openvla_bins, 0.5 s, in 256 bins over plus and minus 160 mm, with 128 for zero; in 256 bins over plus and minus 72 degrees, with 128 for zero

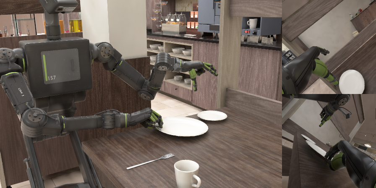R 80 136 1324, 79 56 22, 60 -78 -16, 0, tips 16 35 123, 23 48 124, 6 48 123, -10 43 56, -22 42 51. L 295 -59 1413, 57 75 34, -79 61 -2, 96, tips 15 12 123, 24 -104 125, 6 -106 125, -10 -40 66, -21 -39 59. Camera 524, -3 -96 -27

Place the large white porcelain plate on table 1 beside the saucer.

129 133 129 128 127 130 1 128 128 127 128 129 128 128 128 128 128 128 128 128 128 128 128 128 128 128 128 128 255 128 128 128 128 128 128 128 128 128 128 128 128 128 128 128
